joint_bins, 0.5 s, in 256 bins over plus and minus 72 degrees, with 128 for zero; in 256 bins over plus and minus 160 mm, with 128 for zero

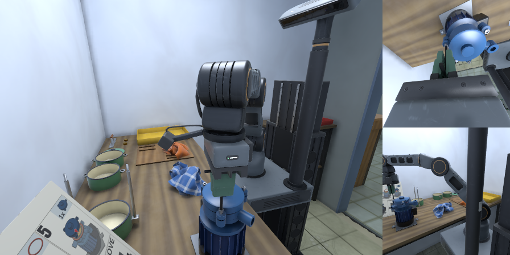R joints -52 34 54 0 92 59, 395 423 239, 0 0 -100, -13 -99 1, 5. Torso joints 377. Base. Camera 510 679 445, -21 -93 -30, -97 23 -2

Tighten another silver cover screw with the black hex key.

128 127 129 128 128 234 5 128 128 128 128
